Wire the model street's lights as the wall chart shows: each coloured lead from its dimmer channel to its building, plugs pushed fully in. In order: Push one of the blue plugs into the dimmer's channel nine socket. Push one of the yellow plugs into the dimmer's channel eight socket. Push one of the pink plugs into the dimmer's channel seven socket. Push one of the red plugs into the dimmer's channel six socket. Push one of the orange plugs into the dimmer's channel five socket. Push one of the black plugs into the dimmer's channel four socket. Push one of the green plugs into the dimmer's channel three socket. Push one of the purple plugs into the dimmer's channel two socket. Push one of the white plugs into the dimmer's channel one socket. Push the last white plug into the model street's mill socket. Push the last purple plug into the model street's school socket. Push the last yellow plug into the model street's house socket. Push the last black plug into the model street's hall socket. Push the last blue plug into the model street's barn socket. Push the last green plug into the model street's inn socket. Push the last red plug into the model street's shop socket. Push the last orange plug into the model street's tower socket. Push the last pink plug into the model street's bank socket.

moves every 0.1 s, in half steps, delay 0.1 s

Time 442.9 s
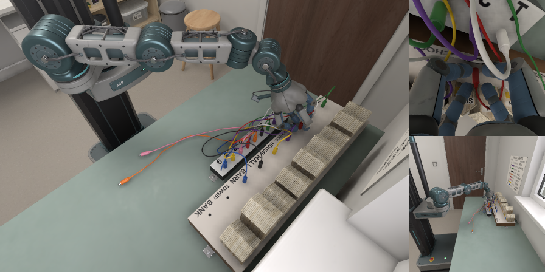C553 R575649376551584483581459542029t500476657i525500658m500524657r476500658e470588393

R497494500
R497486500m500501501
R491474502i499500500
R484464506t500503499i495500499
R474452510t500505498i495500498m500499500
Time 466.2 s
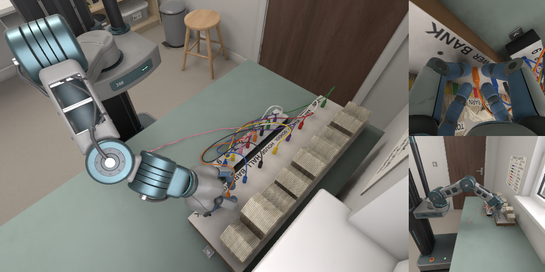C553 R512647317553583520555449566031t500474658i523500657m500524657r476500657e436556344

R493470501t500502499
R486464499
R473454497
R466448501500498503500t500502500
R461452516498494510500t500505498i492500497m500492497r508500497
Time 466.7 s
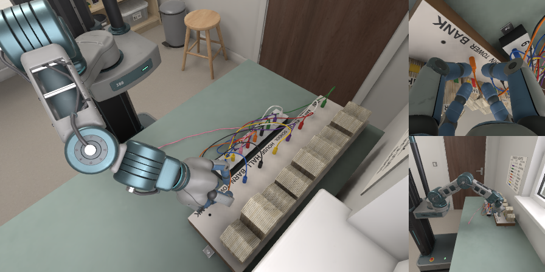C553 R506636317552583519555450567029t500476658i523500657m500524657r476500657e431548347

R460464539495490518500t500503500i498500500m500497500r503500500
R454476557493486525500t500506497i491500496m500491496r509500496
R447486566491484529500t500499501i502500501m500502501r498500501
R444496572490484531500t500504499i494500498m500494498r506500498
R443502575488484532500t500497501i504500502m500504502r496500502
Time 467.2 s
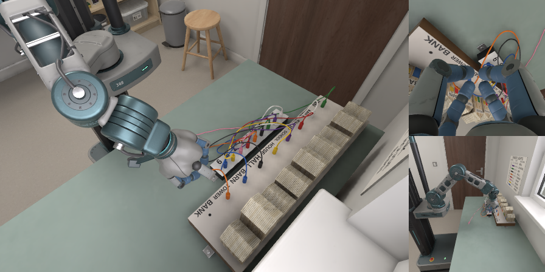C553 R493631331531593518555467576018t500481656i518500656m500518656r482500656e427535360

R443506578488482532500t500498501r497500502
R443506578488482532500e491472562
R442506576485484532500i502500501m500502501
R442506576484484530500
R445508576484484530500
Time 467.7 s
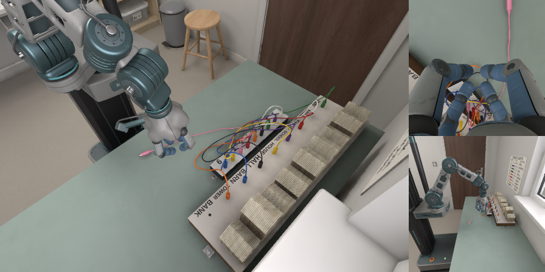C553 R476633352502600508549492587023t500479657i521500657m500521657r480500657e424527377

R445510576484482530500
R447516569484482530500
R451526557483484529500
R466538531484486525500
R478544509488490519500
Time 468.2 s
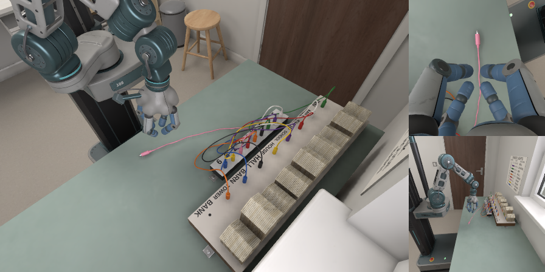C553 R462638367478597492535516593023t500479657i521500657m500521657r479500657e428524388

R489542499492492515500
R493532498494494511500
R495522497495496507500
R496516498496496504500
hold
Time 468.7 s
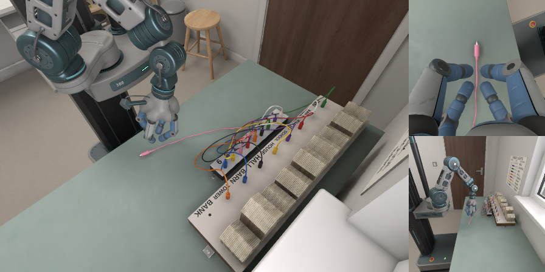C553 R460646366470594485528524593023t500479657i521500657m500521657r479500657e438528388

R500502500
hold
hold
R488510495
R474520489500502500500e492510491
R460530482e491512487
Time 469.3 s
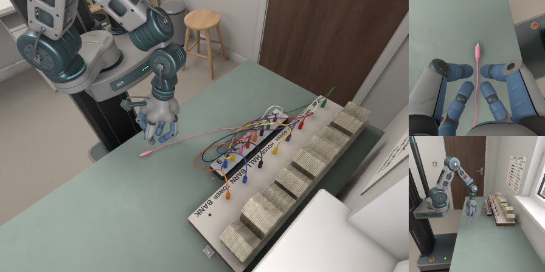C553 R458648365469594485528524593023t500479657i521500657m500521657r479500657e438529388

R453534478500502500500e494514481
R461532481e497512484
R472528487
R485522492
R493518495
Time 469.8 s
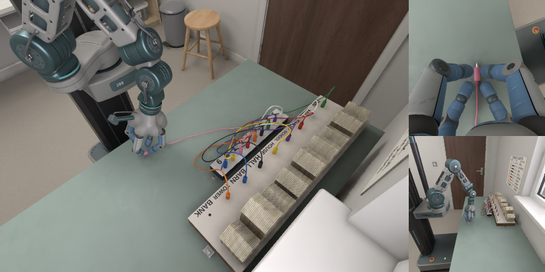C553 R449656361469594485529524593023t500479657i521500657m500521657r479500657e438533384

R496514498
R497510500
hold
R501502499
Rt500505500i495500500m500495500r505500500
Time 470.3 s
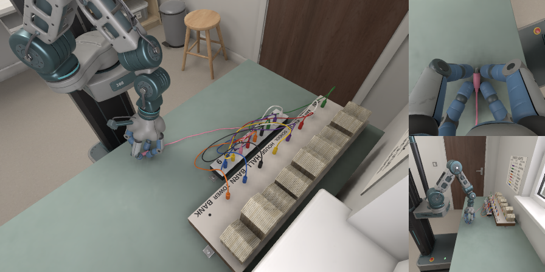C553 R448659360469594485529524593023t500479657i521500657m500521657r479500657e439534384

R500500500
Rt500505500i495500500m500495500r505500500
Rt500505500i495500500m500499500r501500500
Rt500505500i495500500m500501500
Rt500505500i495500500
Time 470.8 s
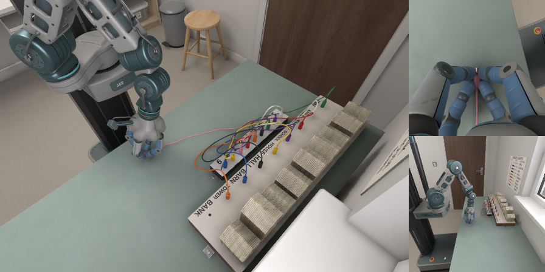C553 R448659360469594485529524593013t500486658i514500657m500518658r483500658e439534384

Rt500505500i495500500
Rt500506500i495500500
Ri494500500
Rt500504498i495500497m500495498r505500498
Rt500506495i491500494m500491496r509500496
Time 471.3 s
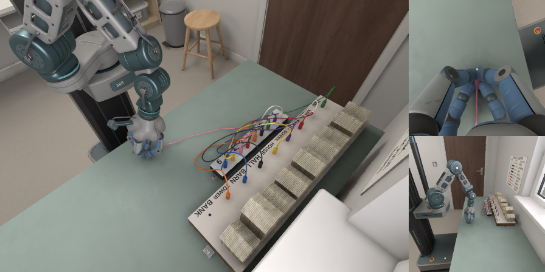C553 R448659360469594485529524593009t500490659i511500660m500518658r483500658e439534384

hold
Rt500508496i488500494m500491497r509500496
Rt500509496i487500494m500491496r510500496
Ri486500493m500490495r511500495
Rt500510495i485500492m500489495r512500494
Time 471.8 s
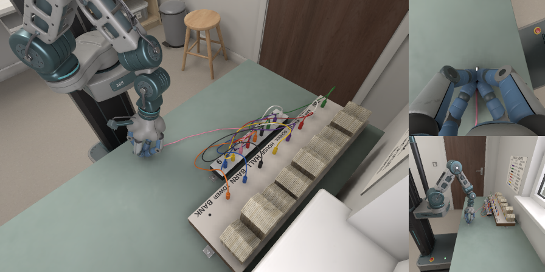C553 R448659360469594485529524593004t500491658i510500658m500514656r487500657e439534384

Rt500511494i484500491m500488494r513500493
Rt500512494i483500490m500487493r514500492
Rt500510495i486500492m500489494r511500494
R500496500t500504498i494500497m500497499r504500499
R500490500i495500497
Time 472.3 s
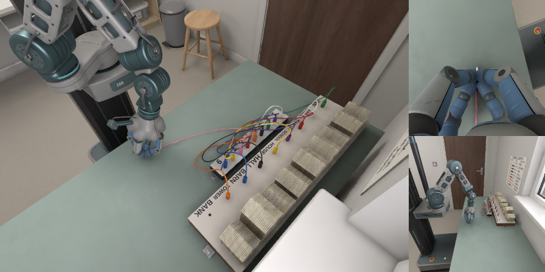C553 R448659360469594485529524593004t500491658i510500658m500514657r487500657e439534384

R500482500t500503498r504500498
R500476500
R500472500
R499472499i495500497
R499482499
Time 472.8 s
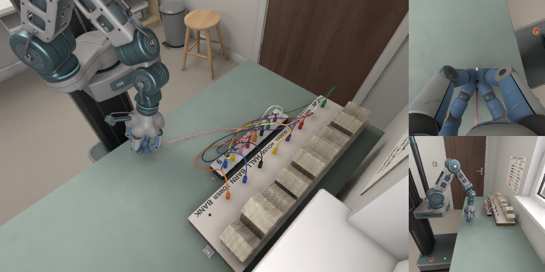C553 R448653360469594485529524593005t500490658i511500658m500514657r487500657e434530385

Rt500503498
hold
Ri495500497
R501496501
R501480501496498498500t500503498
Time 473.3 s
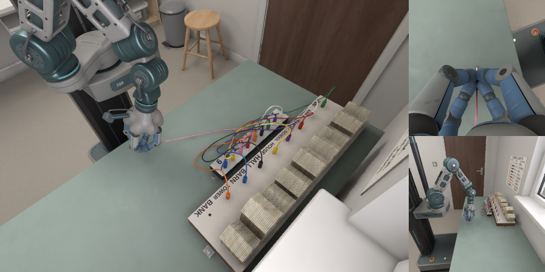C553 R448651360469594485529524593005t500490658i511500658m500514657r487500657e434529385

R504466499492494497500i496500497
R525462489486490496500
R551466473482486495500t500502498
R576476462481484493500i496500498
R589484455478482493500t500502499
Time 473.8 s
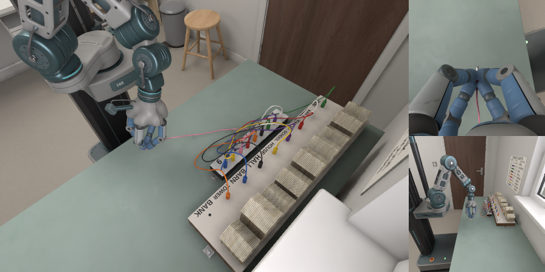C553 R458643355476592470521535591005t500490657i511500657m500514657r487500657e433526389

R596488452476482492500
R596488452477482489500e547522504
R595488450478482487500e541526501
R592488447478482487500
R580490439475480484500
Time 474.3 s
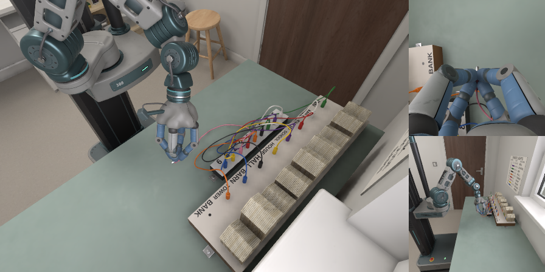C553 R484639341491586450511551585005t500490657i512500657m500514657r487500657e446532390

R558494430474478483500
R510498416477480483500i497500498
R473506409480482483500
R465518422485486486500
R481528442491490490500
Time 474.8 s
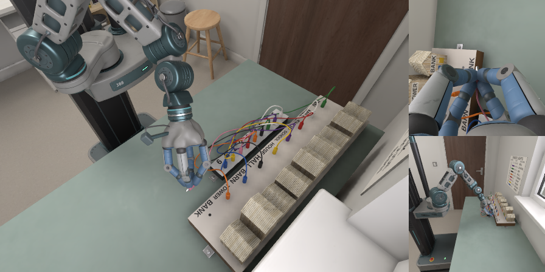C553 R487640319511575435505565576005t500490657i512500657m500514657r487500657e445535383

R501532465495494494500
R510532481
R512528487
R512526489
R508520491499502501500t500501498
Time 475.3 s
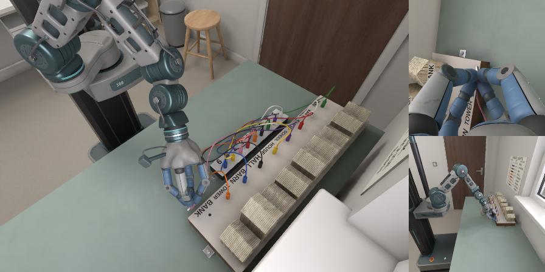C553 R489648313515573433505567574005t500490657i512500657m500514657r487500657e449542378

R507512493
R504508496496502501500t500501499
R503504497496502501500
R503504500497502503500t500498500i501500499m500499499r502500499
R503504500497504503500t500492501i508500501m500502500r497500500e510512505
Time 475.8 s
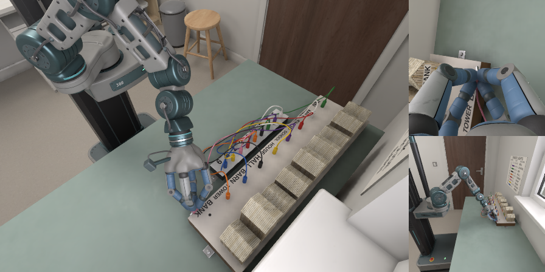C553 R490650312512571431505569572006t500489656i512500656m500514657r487500657e453545378

R501504499496504504500t500488501i512500501m500505500r495500500e511514506
R501506499494506505500i509500501m500506501r494500501e515516508
R504508499488510508500t500496500m500506501r494500501
R504508499484514512500i501500500m500503501r494500502
R507510502481516515500t500501500i499500500m500500501
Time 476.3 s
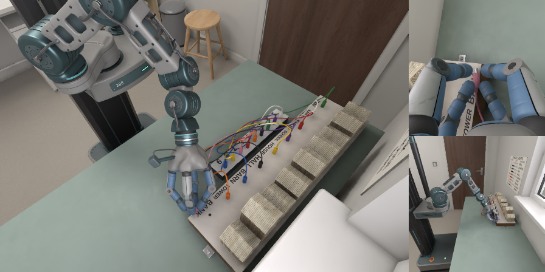C553 R491650311502565424506575565024t500477657i523500657m500520657r481500657e460551381

R505510503479518516500t500502500i498500500m500499500
R505510503478520517500
R505512503479520519500
R505508503479518516500t500501500i499500500r501500500
R505508503482516513500r501500500
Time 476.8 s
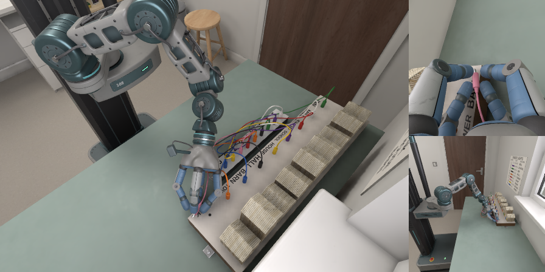C553 R492652311480549415504587549021t500480657i521500657m500519658r478500658e478566387

R504506502490510509500i499500500r502500500
R500506500t500504500i495500500m500496500r506500499
Rt500502499i497500498m500496498r505500498
Rt500509496i486500493m500485493r516500492
Rt500515492i477500487m500474485r527500485
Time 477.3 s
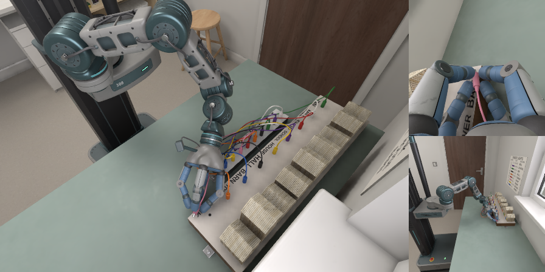C553 R492652312475543414503590544015t500484656i515500655m500518657r482500657e482571389

R499502499t500515492i478500487m500472484r527500484
R499500499t500512493i481500488m500471482r528500483
R497498500t500514492i478500485m500469479r531500480
Rm500469479
R499496501
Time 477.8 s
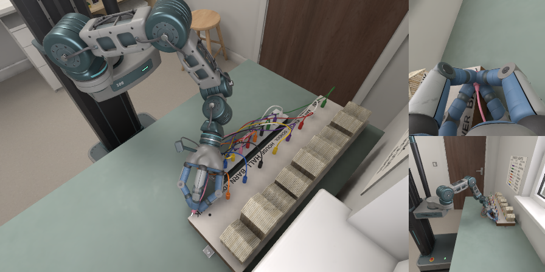C553 R492652312475544414503590544006t500490653i508500652m500515656r485500656e482570388

R497494503m500469479
R496492504t500513491
R494488505501498499500
R491482508504496496500
R485476511507494493500
